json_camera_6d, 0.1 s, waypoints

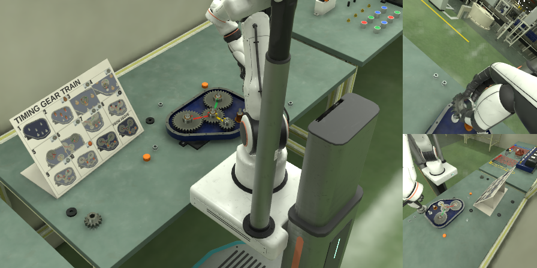R 189 -189 1960, 0 73 68, 83 38 -41, 29, tips 23 42 176, 33 92 177, 9 91 178, -14 60 80, -31 59 73. Base. Camera 1322, 0 -74 -67
{"arm": {"position": [0.189, -0.189, 1.960], "rotation": [0.553, -0.571, 0.607, 0.833, 0.375, -0.406], "gripper": 0.029, "thumb": [0.023, 0.042, 0.176], "index": [0.033, 0.092, 0.177], "middle": [0.009, 0.091, 0.178], "ring": [-0.014, 0.060, 0.080], "little": [-0.031, 0.059, 0.073]}, "base": [0.000, 0.000, 0.000]}

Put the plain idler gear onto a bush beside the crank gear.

{"arm": {"position": [0.148, -0.144, 1.926], "rotation": [0.471, -0.592, 0.654, 0.882, 0.313, -0.351], "gripper": 0.015, "thumb": [0.025, 0.076, 0.164], "index": [0.031, 0.077, 0.172], "middle": [0.008, 0.073, 0.170], "ring": [-0.014, 0.062, 0.079], "little": [-0.030, 0.059, 0.072]}, "base": [0.000, 0.000, 0.000]}
